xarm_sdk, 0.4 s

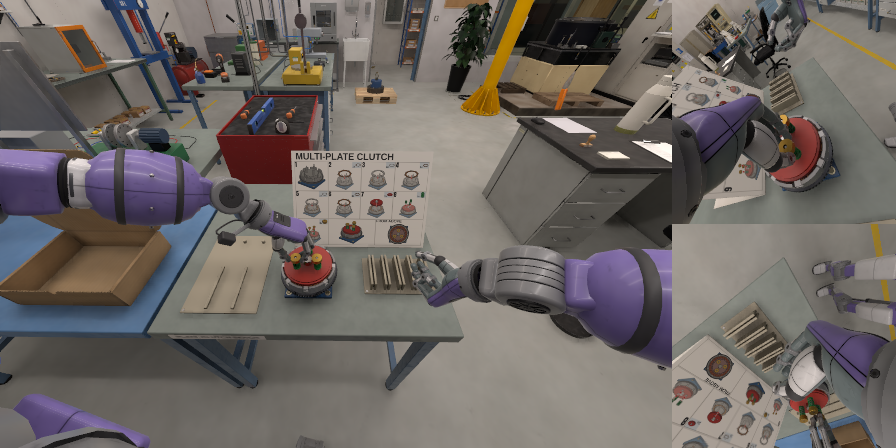R 410 -91 1020, 75 57 -33, -36 -6 -93, 14, tips 14 23 124, 24 50 125, 7 52 125, -10 43 56. L 392 201 982, 0 1 -100, -39 92 1, 18, tips 16 -30 124, 23 -64 125, 5 -63 125, -10 -43 56. Base. Head 14 45. Camera 84 20 1437, 69 17 -70, 24 -97 0
right.set_servo_cartesian([410.1, -91.1, 1020.1, -109.3, 9.5, -55.9])
right.set_gripper_position(120)
right.move_thumb(13.5, 22.7, 123.8)
right.move_index(24.2, 50.3, 125.3)
right.move_middle(6.9, 52.2, 125.3)
right.move_ring(-10.3, 42.9, 55.8)
left.set_servo_cartesian([391.8, 201.1, 982.0, 179.6, 0.0, -157.2])
left.set_gripper_position(158)
left.move_thumb(15.8, -30.3, 124.0)
left.move_index(23.4, -63.6, 125.2)
left.move_middle(5.3, -62.8, 124.9)
left.move_ring(-9.9, -42.8, 55.8)
base.move(0.0, 0.0, 0.0)
head.move(13.8, 44.6)

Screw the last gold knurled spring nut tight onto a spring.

right.set_servo_cartesian([410.2, -91.3, 1020.6, -109.3, 9.4, -55.9])
right.move_thumb(13.4, 22.9, 123.9)
right.move_index(24.2, 49.9, 126.5)
right.move_middle(6.8, 52.4, 125.2)
right.move_ring(-10.2, 42.5, 55.8)
left.set_servo_cartesian([390.8, 200.9, 983.0, 179.6, 0.0, -198.6])
left.set_gripper_position(28)
left.move_thumb(16.4, -48.9, 117.9)
left.move_index(22.0, -53.9, 122.1)
left.move_middle(5.5, -53.7, 121.2)
left.move_ring(-9.9, -42.9, 55.7)
base.move(0.1, 0.0, 0.0)
